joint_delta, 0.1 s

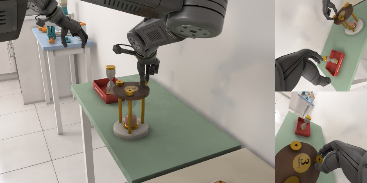R joints 74 47 -105 111 38 -43 54, 484 -114 175, -1 -1 -100, 84 54 -2, 19, tips 12 23 104, 20 56 105, 6 55 105, -8 35 48, -18 35 43. L joints 68 69 -93 133 30 -55 36, 437 207 245, 20 24 -95, -77 64 0, 50, tips 13 -7 105, 20 -71 106, 5 -70 105, -8 -34 56, -18 -32 50. Torso joints 929. Base. Camera -127 -685 533, 65 63 -42, 70 -71 1

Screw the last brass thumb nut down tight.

R429456566529371261795485t502517495i499491497m500492497r500500500l500500500 L498498499497497502501501t500500500i500501500m500501500r500500500l500500500 T502 B500500500
